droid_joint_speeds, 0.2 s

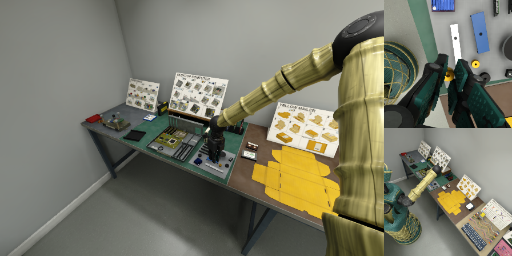R joints 133 29 22 114 -61 -42 26, 674 -239 120, -1 0 -100, 38 -93 0, 12. Torso joints 722. Base. Head -10 35. Camera 138 -16 728, 81 -14 -58, -17 -98 0

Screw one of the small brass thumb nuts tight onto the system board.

[-0.22, 0.05, 0.44, -0.28, -0.05, -0.40, -1.33, 0.97, 0.002, 0.000, 0.000, 0.00, 0.00, 0.00]
